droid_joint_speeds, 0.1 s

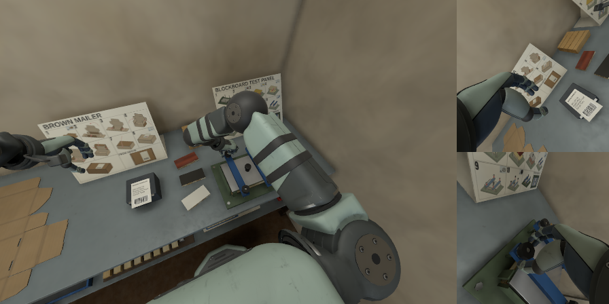R joints 111 -6 30 78 70 -22 67, 527 -196 106, 0 1 -100, 8 -100 -1, 42, tips 12 12 104, 20 67 105, 5 67 105, -8 34 55. L joints 161 47 36 118 50 -10 -34, 484 244 348, 1 0 -100, -99 17 -1, 36, tips 12 -15 104, 20 -63 105, 6 -63 105, -8 -34 55. Torso joints 818. Base. Head -23 53. Camera 124 -27 694, 56 -24 -80, -39 -92 0

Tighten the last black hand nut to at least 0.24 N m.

[0.19, 0.13, 0.02, 0.61, -0.28, 0.60, -0.10, 0.47, 0.000, 0.000, 0.000, 0.000, 0.000, 0.000, 0.000, 0.000, 0.000, 0.000, 0.000, 0.000, 0.01, 0.00, 0.00, 0.01, 0.00, 0.00, 0.01, 0.56, 0.000, 0.000, 0.000, 0.000, 0.000, 0.000, 0.000, 0.000, 0.000, 0.000, 0.000, 0.000, 0.000, 0.000, 0.000, 0.00, 0.00, 0.00]
